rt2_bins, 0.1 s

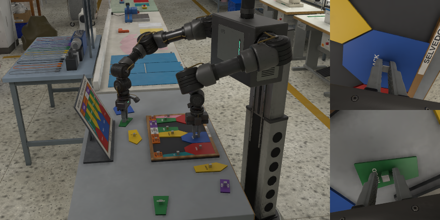R 544 -400 21, 0 -1 -100, 58 82 0, 28. L 275 -48 28, 0 0 -100, -95 30 0, 12. Base. Camera 1076 1434 955, -35 -83 -42, -92 40 -2

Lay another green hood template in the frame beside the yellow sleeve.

0 128 128 128 128 128 128 249 128 128 128 128 128 127 183 128 128 128
